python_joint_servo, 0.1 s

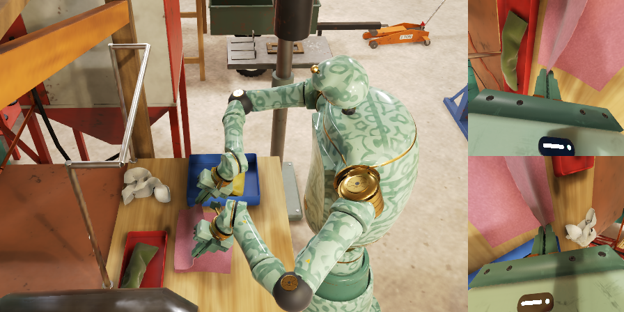R joints 85 13 -94 102 76 -106 36, 511 6 86, 56 0 -83, 83 1 56, 2. L joints 76 54 -84 122 69 -91 10, 510 219 85, 56 0 -83, -83 0 -56, 2. Torso joints 331. Base. Camera 403 1072 1235, 0 -75 -66, -100 1 0
right.servo_j([1.484, 0.219, -1.636, 1.785, 1.331, -1.846, 0.622])
right.gripper.move(0.002)
left.servo_j([1.331, 0.934, -1.460, 2.131, 1.196, -1.581, 0.171])
left.gripper.move(0.002)
torso.move(0.331)
base.move(0.000, 0.000, 0.000)

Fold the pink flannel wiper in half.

right.servo_j([1.454, 0.217, -1.686, 1.849, 1.244, -1.884, 0.723])
right.gripper.move(0.000)
left.servo_j([1.264, 0.965, -1.480, 2.206, 1.044, -1.568, 0.240])
left.gripper.move(0.000)
